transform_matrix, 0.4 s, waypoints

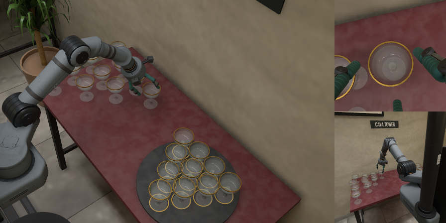R 766 111 150, 50 -1 -87, 42 -87 25, 99. Base. Camera -74 -862 1416, 48 46 -75, 76 -65 8
matrix: 0.756 0.424 0.499 0.766 0.494 -0.869 -0.009 0.111 0.429 0.253 -0.867 0.150; gripper: 0.099
base: 0.000 0.000 0.000

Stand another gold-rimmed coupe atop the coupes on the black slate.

matrix: 0.754 0.422 0.503 0.791 0.494 -0.870 -0.010 0.109 0.434 0.256 -0.864 0.106; gripper: 0.102
